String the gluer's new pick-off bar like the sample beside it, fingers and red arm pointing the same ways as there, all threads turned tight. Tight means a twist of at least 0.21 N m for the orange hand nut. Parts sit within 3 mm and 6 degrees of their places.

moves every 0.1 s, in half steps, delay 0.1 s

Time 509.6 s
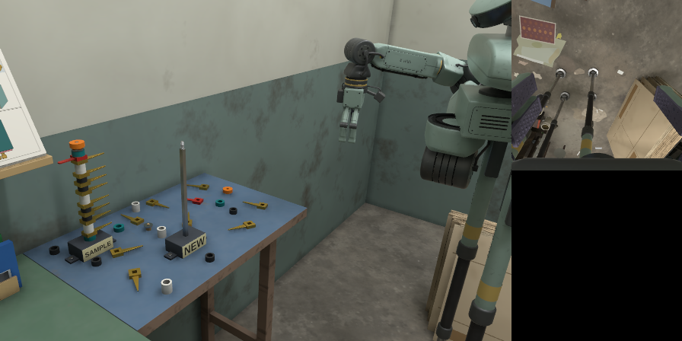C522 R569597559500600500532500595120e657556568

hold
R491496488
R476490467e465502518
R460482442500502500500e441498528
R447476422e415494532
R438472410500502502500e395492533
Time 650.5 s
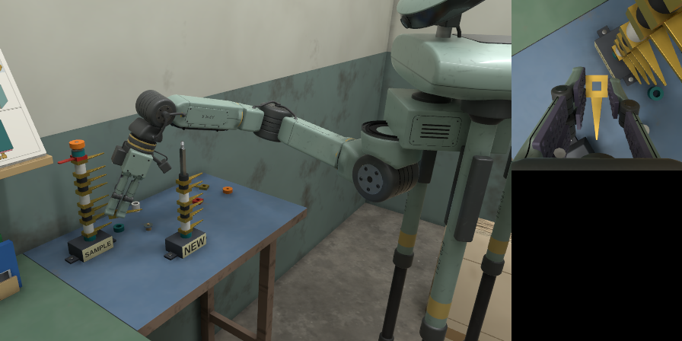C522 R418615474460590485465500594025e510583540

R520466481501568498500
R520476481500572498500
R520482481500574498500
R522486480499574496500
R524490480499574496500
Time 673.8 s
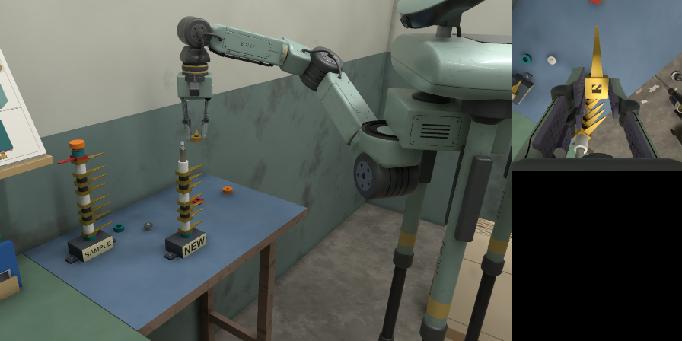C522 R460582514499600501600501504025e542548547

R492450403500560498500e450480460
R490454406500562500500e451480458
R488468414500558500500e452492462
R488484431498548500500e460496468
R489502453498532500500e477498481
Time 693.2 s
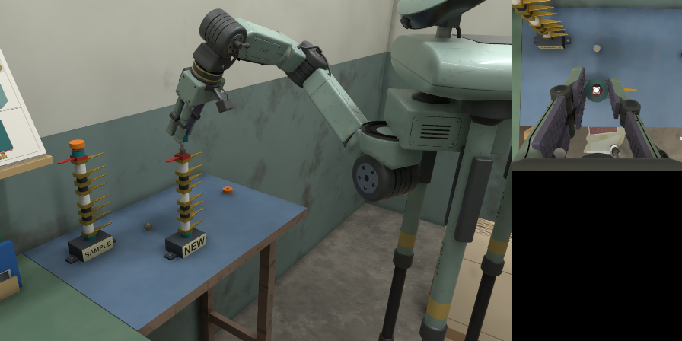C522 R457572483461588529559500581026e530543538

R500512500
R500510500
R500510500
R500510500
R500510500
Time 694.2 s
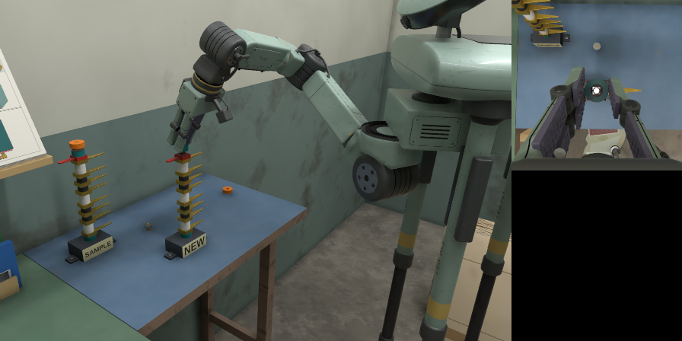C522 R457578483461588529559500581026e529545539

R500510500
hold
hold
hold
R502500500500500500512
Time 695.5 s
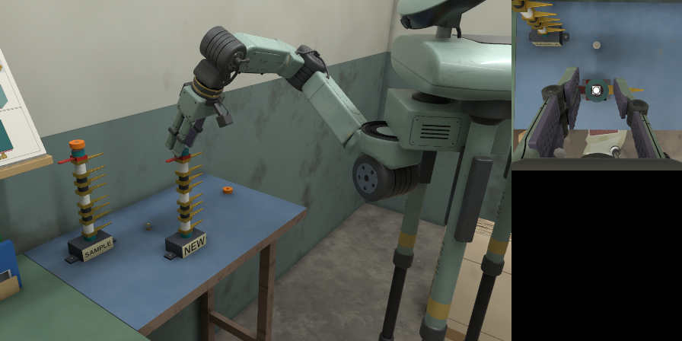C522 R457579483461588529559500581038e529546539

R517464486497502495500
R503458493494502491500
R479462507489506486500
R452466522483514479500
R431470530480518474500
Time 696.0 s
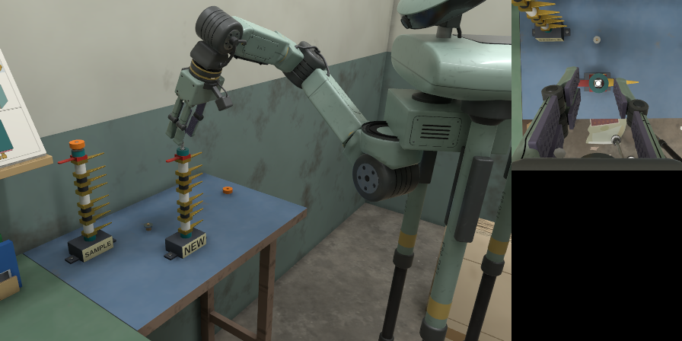C522 R457571482468591525561500579038e528543536

R435484530480518478500
R445502527484516485500
R451532528489514488500
R455562527489512490500
R460592530490510492500
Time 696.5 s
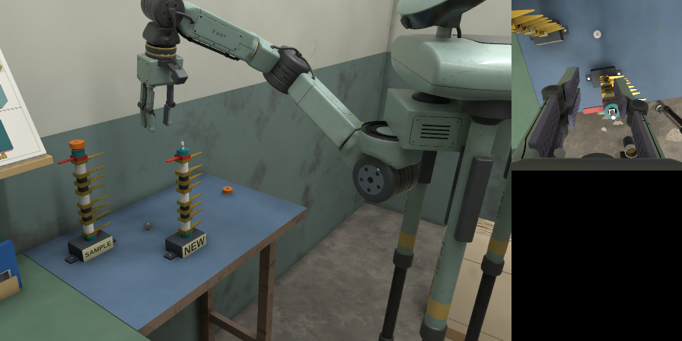C522 R441570490489599512573500568038e516546529

R466608531492508494500
R474616529493506496500
R477618526493504497500
R481620525495502497500
R485618524495500497500
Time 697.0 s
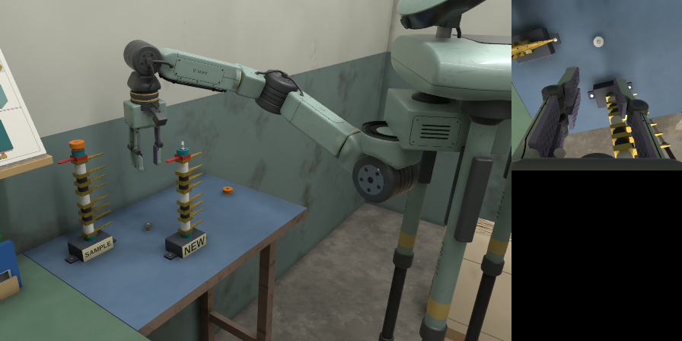C522 R432599498497600504578500563038e511563535

R487618522495500497500
R486608520495502497500
R489590515
R494566510
R497534505500500500500
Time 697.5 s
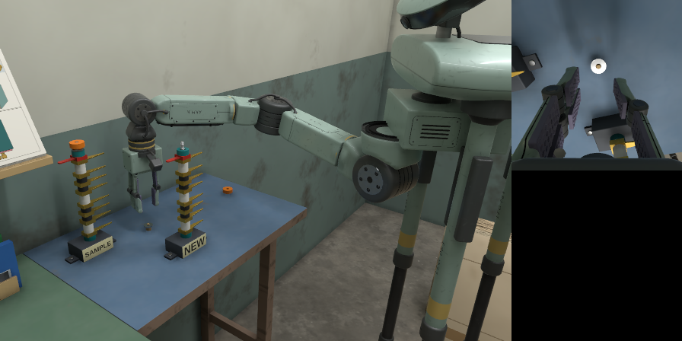C522 R428630504500600500578500562038e510579540

hold
R500500500
hold
R500504500
R502520501
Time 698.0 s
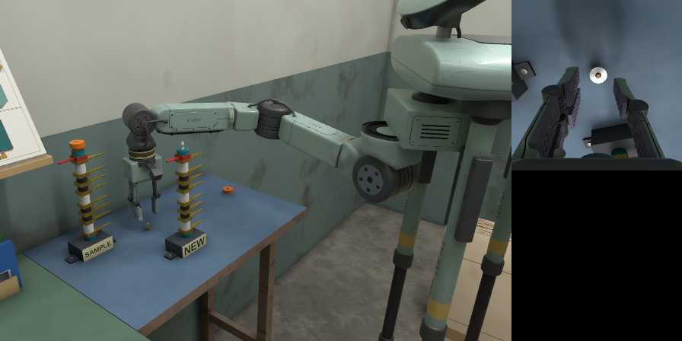C522 R428634504500600500578500562038e510581540

R504536501
R502536501
R500524500
R500514500
R500508500500500500475
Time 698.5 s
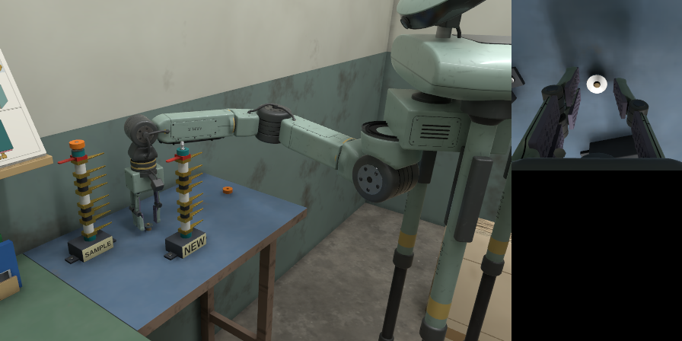C522 R428642504500600500578500562038e511584541

R500506500
R500504500
hold
hold
hold
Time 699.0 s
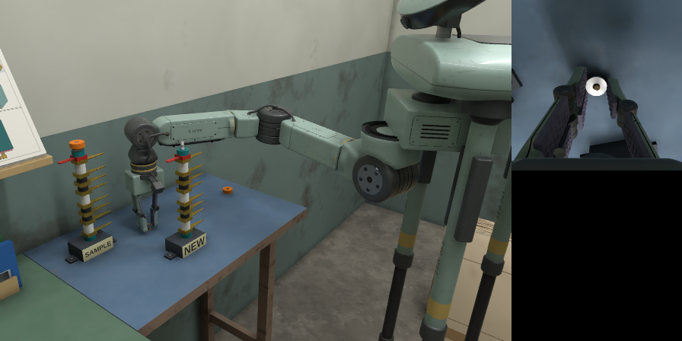C522 R428643504500600500578500562022e511585541

hold
hold
R500494500500500500490
R500490500
R500486500
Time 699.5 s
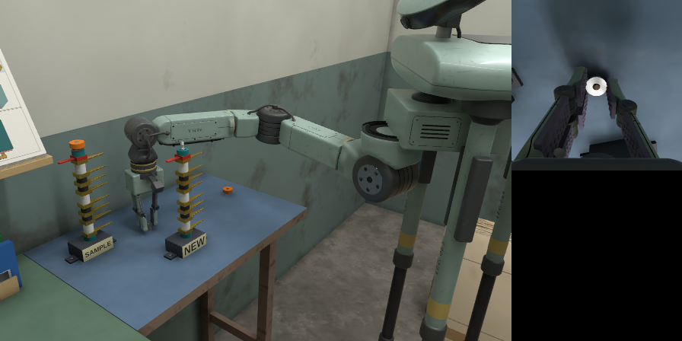C522 R428642504500600500578500562021e511585541

R500478500
R502454500
R505426497500504500500
R512398491500510500500
R517384486500514500500
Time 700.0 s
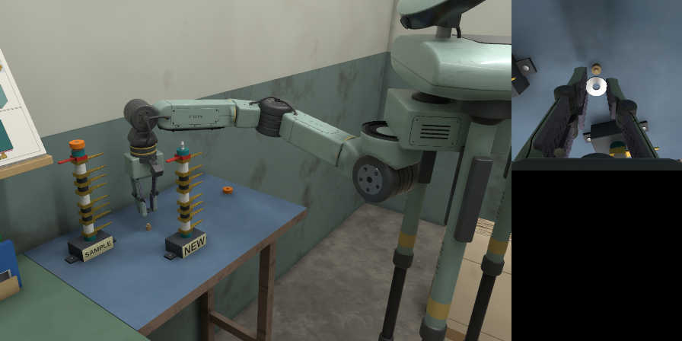C522 R429629504500600500580500560021e511579540

R523380482500516500500
R526376480500518498500
R532382478500518498500
R535382475500520500500
R543386472500524500500
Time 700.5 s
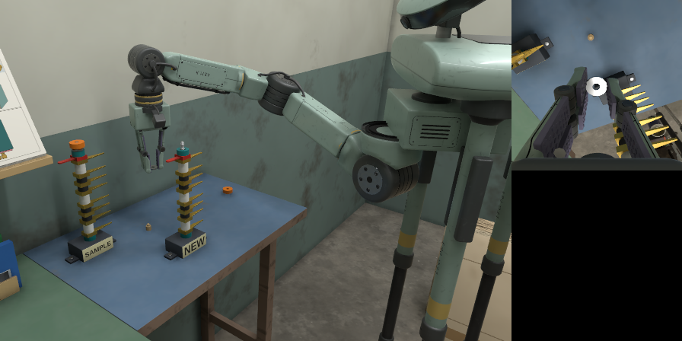C522 R437595498500600500589500547021e514562537

R550394466500524498500
R558408460500526498500
R559428455500528498500
R554456459500526498500
R544488467500520498500
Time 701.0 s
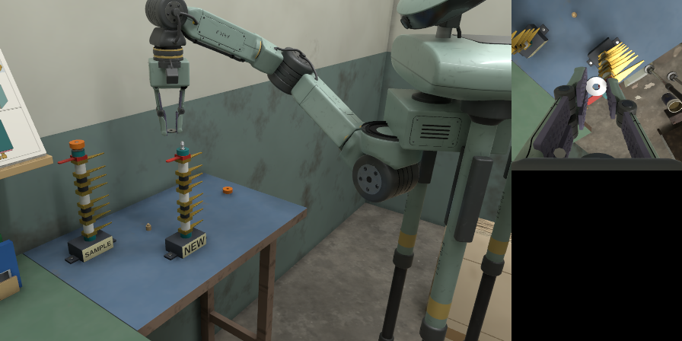C522 R451570488499600500597500523021e520547533

R528518477498512499500
R514534489498506499500
R505526495
hold
hold
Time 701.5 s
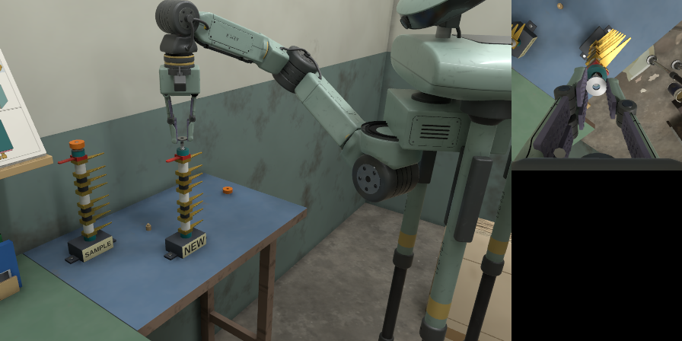C522 R457574484500600500599500515021e523546535

hold
R499502502
R499504502
R500508500
R500510500
R500510500
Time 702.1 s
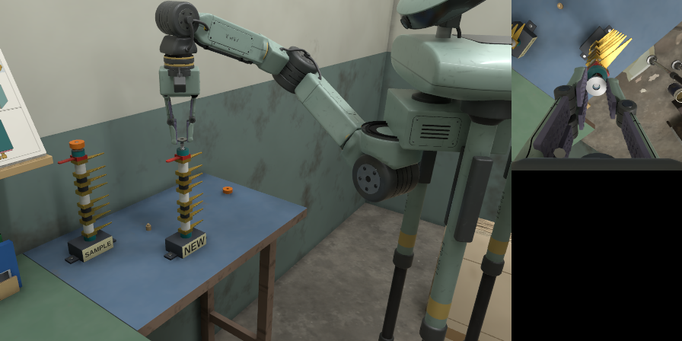C522 R457575484500600500599500515021e523546535

R500512500
R500512500
R500510500
R500510500
R500508500
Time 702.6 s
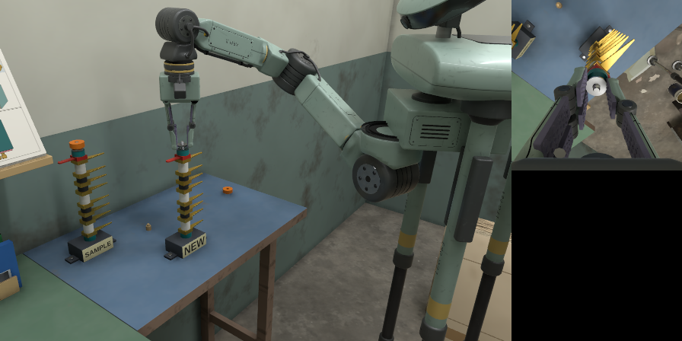C522 R457578484500600500599500515021e523548536

hold
hold
R500500500500500502517
hold
hold
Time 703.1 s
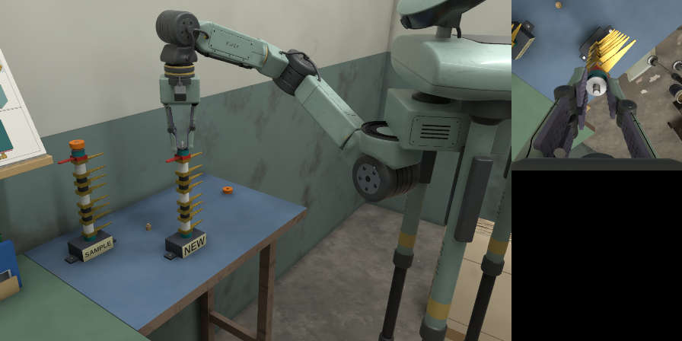C522 R457579484500600500599500515022e523548537

hold
hold
hold
R497490530500500500506
R494484561
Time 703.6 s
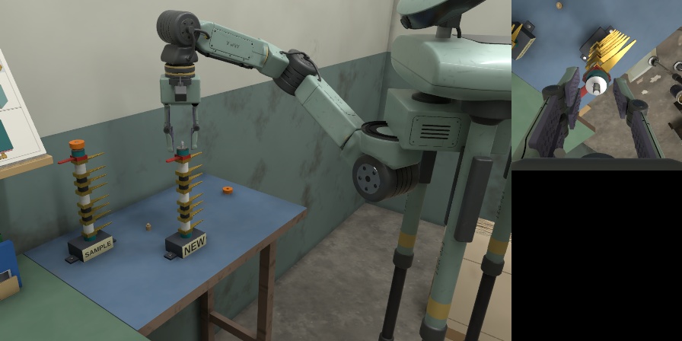C522 R457579484499600500599501515038e523548537

R496502581
R500526586
R501548594
R507564599
R513572602
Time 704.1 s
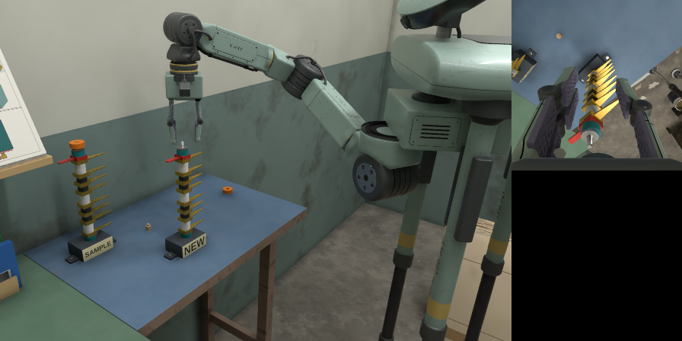C522 R456583505499600500599501515044e531554545

R519572600
R524572593e554534537
R530574592e565516530
R534576593e566520528
R538576592
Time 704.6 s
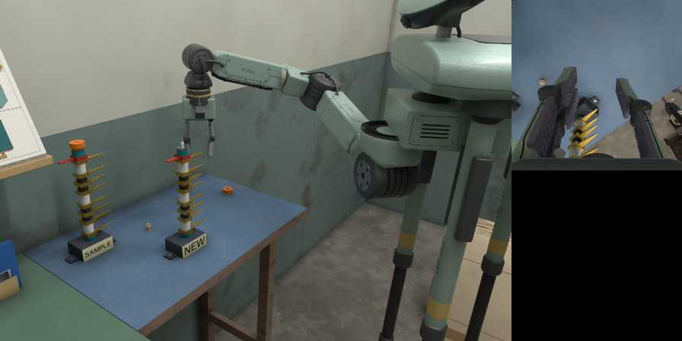C522 R462603532500600500599500515044e546564557

R541578587
R542576583
R543576580
R540574573
R531564554
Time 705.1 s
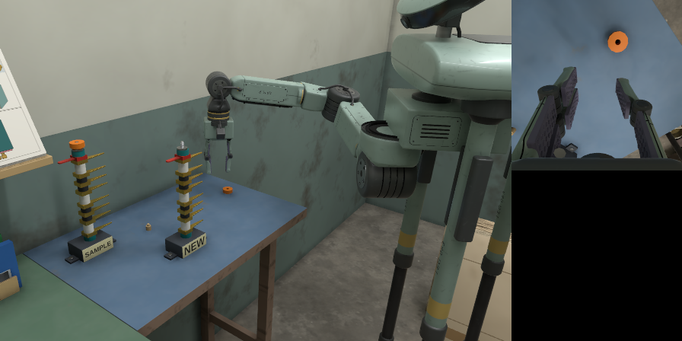C522 R473625556499600499599501515044e562576563

R518548533
R509528514
hold
R500500500
hold
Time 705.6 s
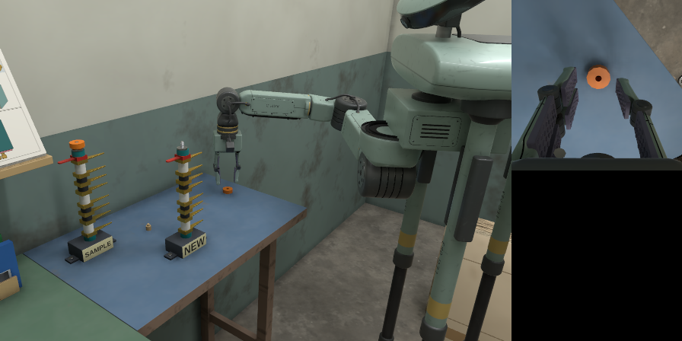C522 R478636565499600500599501515044e568582565

R500502500
R501520498
R503538497
R503536497
R501524498
R500516500
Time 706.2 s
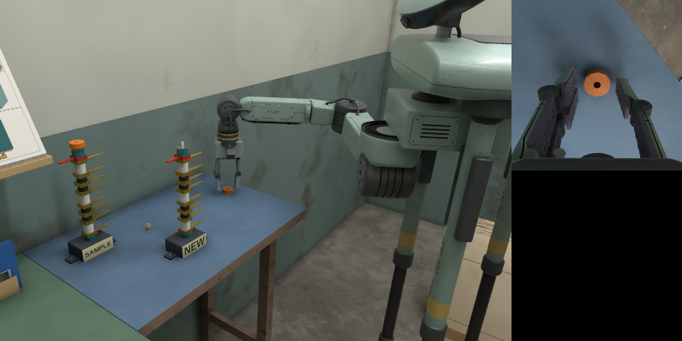C522 R478642564500600500599500515044e569585565

R500508502500500500477
R500504500
R500504500
hold
hold
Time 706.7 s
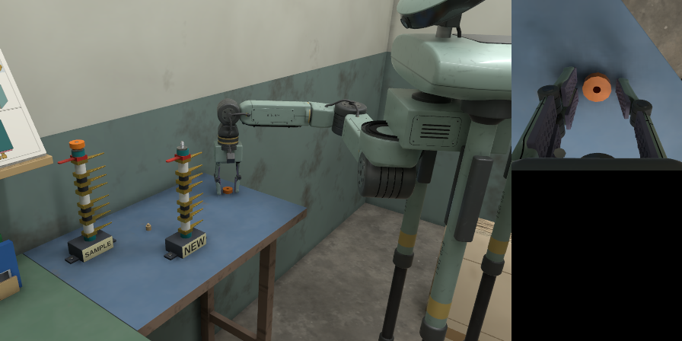C522 R478644564500600500599500515044e569586565

hold
hold
hold
hold
R496466491
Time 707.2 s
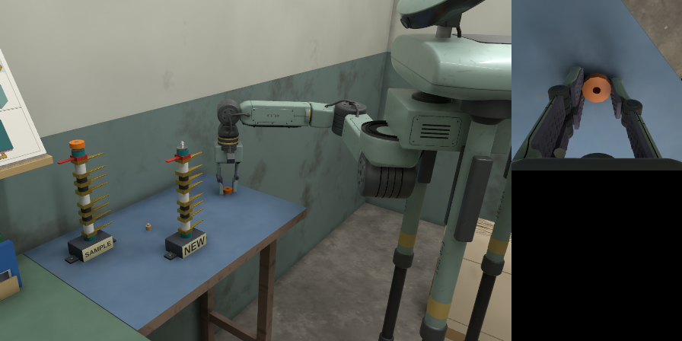C522 R478645564500600500599500515029e569586565

R489430480
R481410461
R472402441500500498490
R467402428
R465406422
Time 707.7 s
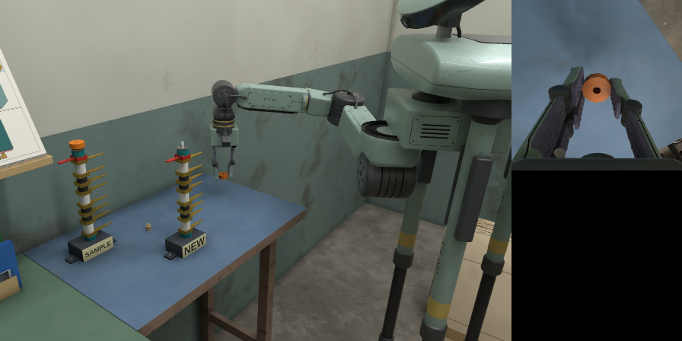C522 R474626556500600500599500515029e564577563

R470412423
R471412420
R473412418
R477414417
R480414414
